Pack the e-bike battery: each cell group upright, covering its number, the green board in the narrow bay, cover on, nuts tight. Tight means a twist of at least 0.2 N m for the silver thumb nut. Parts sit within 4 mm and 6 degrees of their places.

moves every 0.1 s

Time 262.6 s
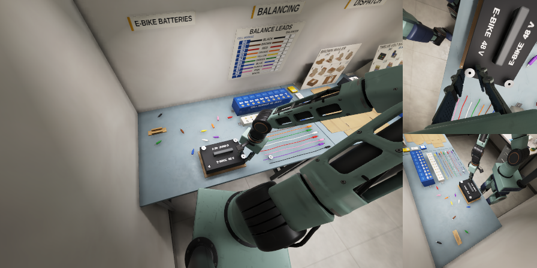C556 R555662324500600500422500563027e592522286

R500500499500492500500
hold
hold
hold
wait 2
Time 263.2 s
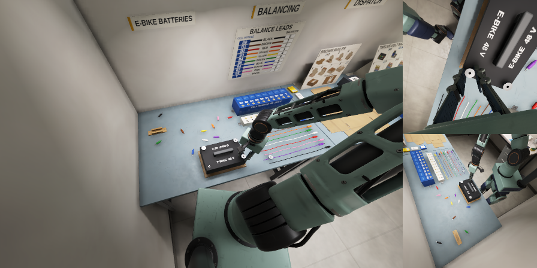C556 R556662324500600500420500560023e593523286

R500500500500516500500e497498501
R500500500500533500500
R500500500500547500500e487491504
R500500500500554500500
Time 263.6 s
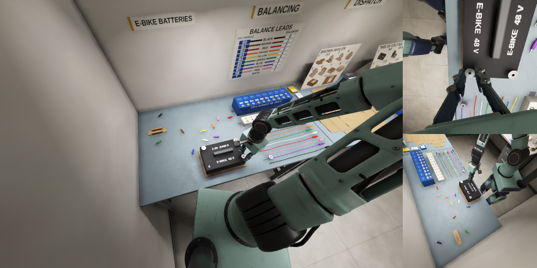C556 R556662324500600500453500588023e590520287

R500500500500558500500
R500500500500558500500e482490506
R500500500500559500500
R501500501500559500500
